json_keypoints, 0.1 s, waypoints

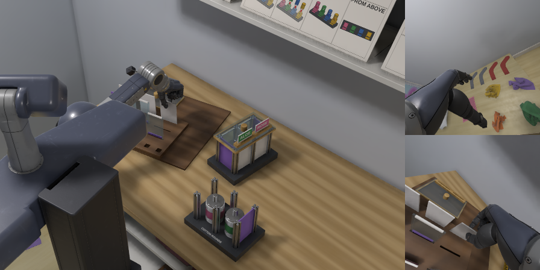R 223 -762 110, 0 -3 -100, 7 -100 3, 4, tips 15 34 124, 16 61 125, 7 43 74, -10 40 66, -21 39 60. L 544 -43 337, 0 0 -100, -100 0 0, 96, tips 15 12 123, 21 -106 124, 4 -106 125, -13 -107 122, -28 -104 102. Base. Camera -668 465 1292, 39 -64 -66, -85 -53 1
{"right": {"points": [222.9, -758.2, 230.3, 222.4, -749.7, 110.1, 224.0, -773.4, 110.7], "thumb": [15.2, 33.6, 124.2], "index": [15.6, 61.2, 125.2], "middle": [6.5, 43.3, 73.7], "ring": [-9.7, 40.2, 65.9], "little": [-21.0, 38.7, 59.8]}, "left": {"points": [544.6, -43.1, 457.4, 486.4, -42.7, 337.5, 602.4, -42.8, 337.3], "thumb": [15.1, 12.0, 123.1], "index": [21.1, -105.7, 124.2], "middle": [4.0, -106.2, 125.3], "ring": [-12.5, -106.9, 121.5], "little": [-28.1, -104.4, 102.2]}, "base": [0.0, 0.0, 0.000]}

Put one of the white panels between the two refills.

{"right": {"points": [223.0, -758.6, 228.5, 222.6, -752.1, 108.2, 223.9, -772.1, 108.8], "thumb": [15.2, 39.6, 124.2], "index": [16.7, 54.8, 125.3], "middle": [6.4, 43.4, 73.8], "ring": [-9.7, 40.3, 65.8], "little": [-20.7, 38.6, 59.7]}, "left": {"points": [544.6, -42.9, 457.3, 486.5, -42.7, 337.4, 602.5, -42.7, 337.3]}, "base": [-0.4, 0.0, 0.000]}
